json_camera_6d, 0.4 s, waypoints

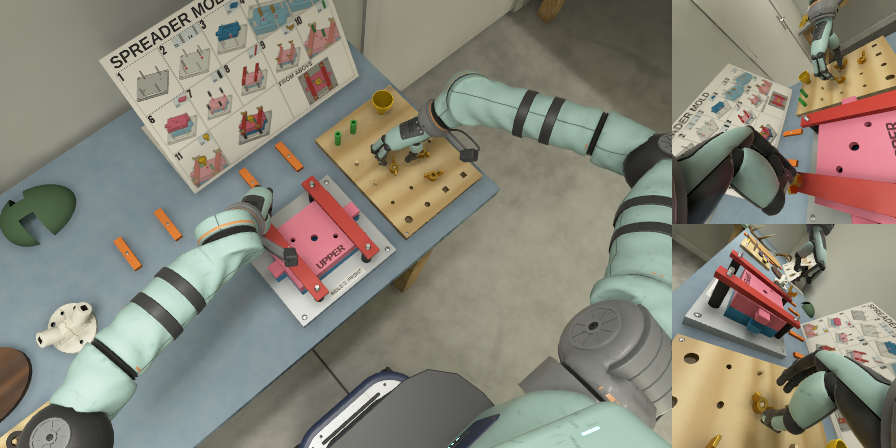R 113 -122 1015, -2 34 94, -100 6 -5, 33, tips 13 17 104, 18 62 106, 3 62 105. L -116 -6 901, 0 35 94, -9 93 -35, 0, tips 18 -38 67, 14 -40 105, 5 -37 62. Base. Camera 959, 0 -34 -94
{"right": {"position": [0.113, -0.122, 1.015], "rotation": [0.074, 0.937, -0.341, -0.997, 0.061, -0.049], "gripper": 0.033, "thumb": [0.013, 0.017, 0.104], "index": [0.018, 0.062, 0.106], "middle": [0.003, 0.062, 0.105]}, "left": {"position": [-0.116, -0.006, 0.901], "rotation": [0.996, 0.083, -0.035, -0.090, 0.934, -0.345], "gripper": 0.000, "thumb": [0.018, -0.038, 0.067], "index": [0.014, -0.040, 0.105], "middle": [0.005, -0.037, 0.062]}, "base": [0.000, 0.000, 0.000]}

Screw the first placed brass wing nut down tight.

{"right": {"position": [0.115, -0.118, 1.025], "rotation": [0.082, 0.936, -0.342, -0.996, 0.069, -0.052], "gripper": 0.033, "thumb": [0.013, 0.017, 0.104], "index": [0.017, 0.062, 0.106], "middle": [0.003, 0.062, 0.105]}, "left": {"position": [-0.116, -0.006, 0.901], "rotation": [0.996, 0.083, -0.035, -0.090, 0.934, -0.345], "gripper": 0.000, "thumb": [0.018, -0.037, 0.067], "index": [0.014, -0.040, 0.105], "middle": [0.005, -0.037, 0.062]}, "base": [0.000, 0.000, 0.000]}
